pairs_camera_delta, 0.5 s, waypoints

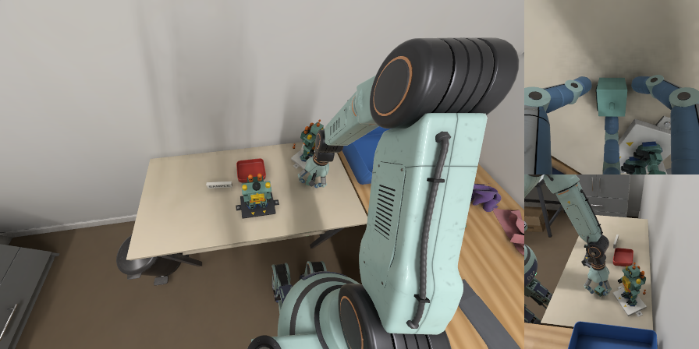R 220 24 784, 0 53 85, -58 -69 43, 53, tips 0 -34 147, 30 17 147, -30 17 146. Base. Camera 705, 0 -53 -85

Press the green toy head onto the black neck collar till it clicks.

position x=+0 y=+0 z=-1 rotation rx=-0.4 ry=-0.3 rz=-0.1 grip=-29 thumb thumb_x=+0 thumb_y=+9 thumb_z=-1 index index_x=-9 index_y=-5 index_z=-2 middle middle_x=+8 middle_y=-4 middle_z=-1 | base forward=+0 left=+0 turn_left=+0.0
